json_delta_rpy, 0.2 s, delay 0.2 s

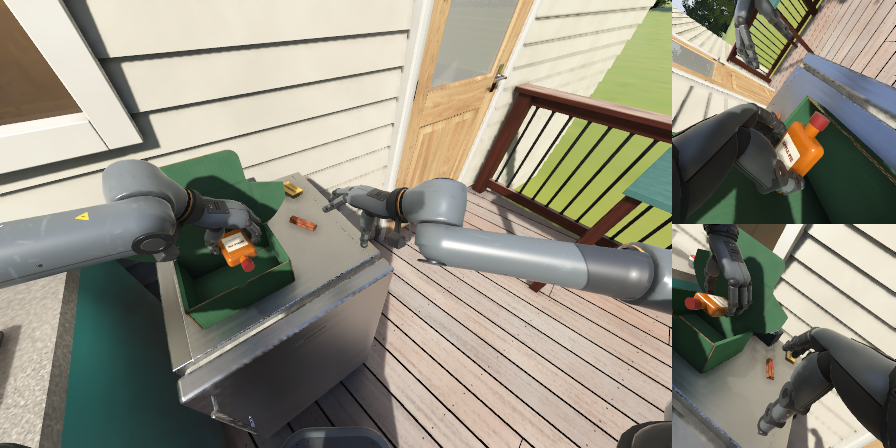R 521 -34 157, 21 32 -93, 67 65 37, 96, tips 17 -13 122, 29 106 123, 6 107 125, -18 107 121. L 488 215 138, 19 20 -96, -52 85 7, 59, tips 18 -6 124, 27 -83 125, 6 -81 125, -15 -75 120. Base. Head -1 45. Camera 132 -2 542, 71 -1 -70, -2 -100 0

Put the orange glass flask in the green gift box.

{"left": {"position": {"x": 1.2, "y": -0.3, "z": -0.2}, "grip": 0.46}}
